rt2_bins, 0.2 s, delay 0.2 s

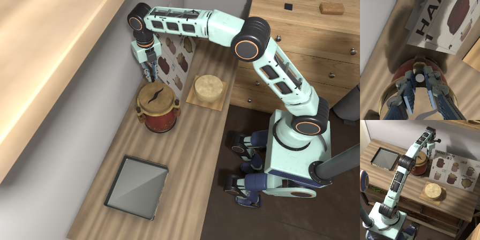R 652 -75 226, 0 0 -100, -70 -72 -1, 17. Base. Camera 344 481 950, 15 -46 -88, -96 -28 -2

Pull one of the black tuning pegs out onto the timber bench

0 128 128 129 128 128 160 255 128 128 128
